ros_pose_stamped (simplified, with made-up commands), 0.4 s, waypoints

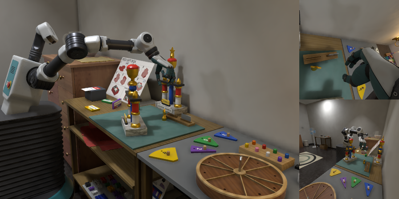R 536 -671 942, -12 -6 -99, 68 -73 -3, 25, tips 15 27 125, 24 67 125, 6 67 125, -10 40 66, -21 39 60. Base. Camera -313 -1626 1210, 60 76 -27, 78 -62 0
pose: {position: {x: 0.5364, y: -0.6709, z: 0.9422}, orientation: {x: 0.928, y: 0.367, z: -0.066, w: 0.008}}
gripper: {position: 0.0253}
thumb: {thumb_x: 0.0151, thumb_y: 0.0267, thumb_z: 0.1246}
index: {index_x: 0.0236, index_y: 0.0669, index_z: 0.1253}
middle: {middle_x: 0.0060, middle_y: 0.0672, middle_z: 0.1253}
ring: {ring_x: -0.0101, ring_y: 0.0405, ring_z: 0.0663}
little: {little_x: -0.0210, little_y: 0.0394, little_z: 0.0598}
base: {forward: 0.0000, left: 0.0000, turn_left: 0.000}

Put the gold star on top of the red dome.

pose: {position: {x: 0.5784, y: -0.6265, z: 0.8123}, orientation: {x: 0.833, y: 0.538, z: -0.109, w: 0.071}}
gripper: {position: 0.0250}
thumb: {thumb_x: 0.0153, thumb_y: 0.0266, thumb_z: 0.1246}
index: {index_x: 0.0237, index_y: 0.0667, index_z: 0.1256}
middle: {middle_x: 0.0060, middle_y: 0.0666, middle_z: 0.1253}
ring: {ring_x: -0.0102, ring_y: 0.0405, ring_z: 0.0655}
little: {little_x: -0.0207, little_y: 0.0394, little_z: 0.0599}
base: {forward: 0.0000, left: 0.0001, turn_left: 0.000}
